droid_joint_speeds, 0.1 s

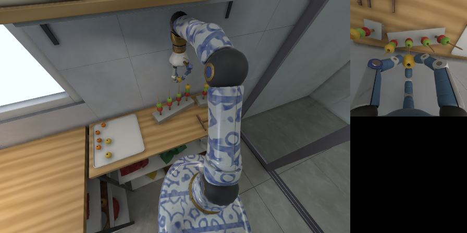R joints 3 31 18 68 -10 82 -71, 583 67 256, 0 -1 -100, 9 100 -1, 27, tips 0 -22 146, 19 11 146, -18 10 146. Torso joints 483. Base. Camera 13 144 698, 58 -6 -81, -10 -99 0

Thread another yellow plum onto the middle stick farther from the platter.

[0.03, -0.03, 0.00, 0.24, 0.00, -0.22, 0.01, 0.92, 0.000, 0.000, 0.000, 0.000, 0.000, 0.000, 0.000, 0.000, 0.000, 0.000, 0.000, 0.000, 0.00]
